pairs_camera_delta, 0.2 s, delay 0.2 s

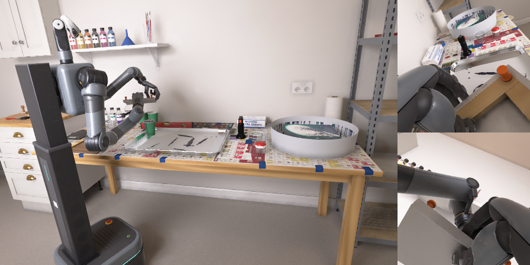R -405 -218 1655, -7 -5 100, -9 -99 -6, 9, tips 16 31 123, 24 56 124, 6 57 124, -14 58 120. L -329 -237 1744, 7 100 5, -100 8 -5, 26, tips 17 -31 123, 26 -74 124, 6 -73 124, -14 -43 56. Base. Camera 603, -6 -95 -31

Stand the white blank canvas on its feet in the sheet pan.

R: position x=+0 y=+0 z=+1 rotation rx=+0.0 ry=+0.0 rz=+0.1 grip=-9 thumb thumb_x=+8 thumb_y=+48 thumb_z=-30 index index_x=-2 index_y=-30 index_z=-18 middle middle_x=+0 middle_y=-17 middle_z=-9 ring ring_x=+1 ring_y=-6 ring_z=-3 | L: position x=+0 y=+0 z=+2 rotation rx=+0.3 ry=-0.6 rz=+0.2 grip=-4 thumb thumb_x=+1 thumb_y=+1 thumb_z=+0 index index_x=+0 index_y=+0 index_z=+0 middle middle_x=+0 middle_y=+0 middle_z=+0 ring ring_x=+0 ring_y=+0 ring_z=+0 | base forward=+0 left=+0 turn_left=+0.0
